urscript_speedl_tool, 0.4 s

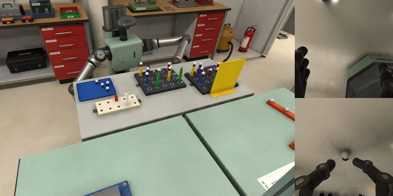R -377 1503 1114, 47 86 -16, 34 -1 94, 31, tips 0 -25 145, 23 103 129, 0 24 147, -23 101 131. L 278 1087 1382, 0 100 0, -87 0 -50, 126, tips 0 76 145, 23 -74 147, 0 -74 147, -23 -74 147. Base. Camera 1540, 3 65 76, 100 -4 0

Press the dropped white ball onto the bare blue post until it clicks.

speedl(in_tool([0.000, 0.008, 0.012, 0.02, 0.00, 0.04]), a=5) # right
rq_move(190) # right
set_thumb([0.000, 0.000, 0.000]) # right
set_index([0.000, 0.000, 0.000]) # right
set_middle([0.000, 0.000, 0.000]) # right
set_ring([0.000, 0.000, 0.000]) # right
speedl(in_tool([0.000, 0.000, 0.000, 0.00, 0.00, 0.00]), a=5) # left
rq_move(0) # left
set_thumb([0.000, 0.000, 0.000]) # left
set_index([0.000, 0.000, 0.000]) # left
set_middle([0.000, 0.000, 0.000]) # left
set_ring([0.000, 0.000, 0.000]) # left
set_base([0.000, 0.000, 0.000])
